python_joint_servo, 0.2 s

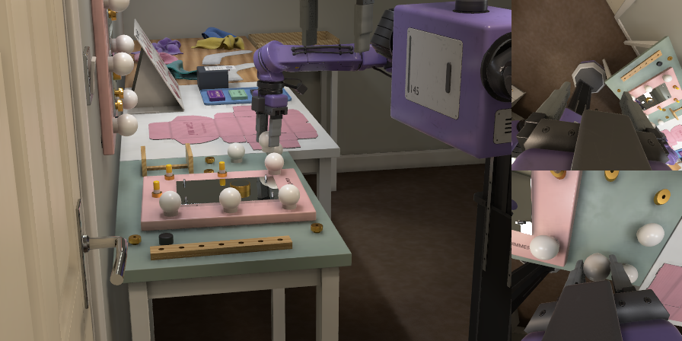R joints 118 131 61 120 -74 -106 13, 271 -547 84, 8 2 -100, 24 -97 0, 46. L joints 154 40 59 99 94 123 -146, 419 180 454, 0 0 -100, 46 -89 0, 94. Torso joints 765. Base. Camera 967 1364 662, -31 -90 -31, -94 33 -2
right.servo_j([2.051, 2.283, 1.057, 2.087, -1.288, -1.856, 0.226])
right.gripper.move(0.046)
left.servo_j([2.686, 0.698, 1.023, 1.721, 1.646, 2.142, -2.550])
left.gripper.move(0.094)
torso.move(0.765)
base.move(0.000, 0.000, 0.000)

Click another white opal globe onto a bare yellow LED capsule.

right.servo_j([2.052, 2.082, 1.081, 2.071, -1.182, -1.880, 0.364])
right.gripper.move(0.036)
left.servo_j([2.685, 0.695, 1.023, 1.716, 1.646, 2.144, -2.553])
